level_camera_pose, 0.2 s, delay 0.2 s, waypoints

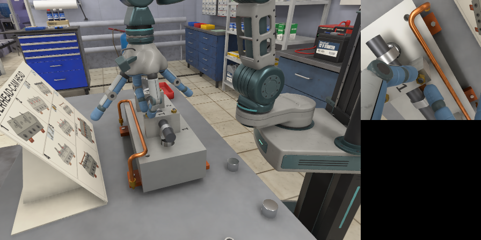R -88 234 508, 0 100 -1, -53 0 85, 19, tips 0 -19 158, 124 0 138, 0 19 158, -124 0 138. Base. Camera 413, -1 47 88, 100 3 0
R478558377500600499447500585019t500500500i500500500m500500500r500500500 B500500500

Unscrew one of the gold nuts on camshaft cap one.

R478559377500600500541500591009t500505500m500494500 B501500500
